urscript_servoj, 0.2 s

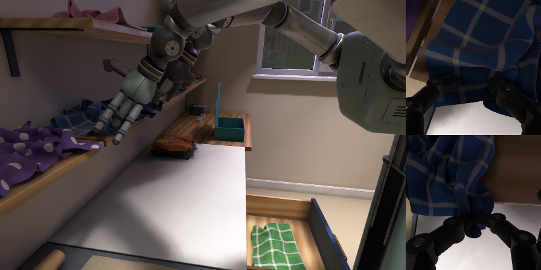R joints 120 -5 -118 67 -58 7 -111, 722 78 1127, 57 9 -82, 15 -99 0, 0, tips 0 -8 144, 23 77 145, 0 9 147, -23 87 141. L joints 119 30 -123 80 -58 -3 -114, 762 262 1099, 57 10 -82, 26 -96 6, 32, tips 0 26 145, 23 -103 129, 0 -24 147, -23 -99 132. Torso joints 745. Base. Camera 445 797 1268, 16 -93 -32, -98 -18 2
servoj([2.0986, -0.0916, -2.0625, 1.1773, -1.0069, 0.1262, -1.9456]) # right
rq_move(255) # right
set_thumb([0.000, -0.008, 0.144]) # right
set_index([0.023, 0.077, 0.145]) # right
set_middle([0.000, 0.009, 0.147]) # right
set_ring([-0.023, 0.087, 0.141]) # right
servoj([2.0761, 0.5300, -2.1441, 1.3971, -1.0191, -0.0495, -1.9899]) # left
rq_move(190) # left
set_thumb([0.000, 0.026, 0.145]) # left
set_index([0.023, -0.103, 0.129]) # left
set_middle([0.000, -0.024, 0.147]) # left
set_ring([-0.023, -0.099, 0.132]) # left
set_torso([0.745])
set_base([0.000, 0.000, 0.0000])

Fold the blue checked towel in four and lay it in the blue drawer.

servoj([2.0976, -0.0937, -2.0634, 1.1723, -1.0067, 0.1287, -1.9478]) # right
set_thumb([0.000, 0.006, 0.137]) # right
set_middle([0.000, -0.015, 0.133]) # right
set_ring([-0.023, 0.089, 0.140]) # right
servoj([2.0675, 0.5272, -2.1465, 1.3886, -1.0166, -0.0462, -1.9911]) # left
rq_move(206) # left
set_thumb([0.000, 0.021, 0.145]) # left
set_middle([0.000, -0.020, 0.147]) # left
set_ring([-0.023, -0.103, 0.129]) # left
set_base([0.000, 0.000, 0.0003])
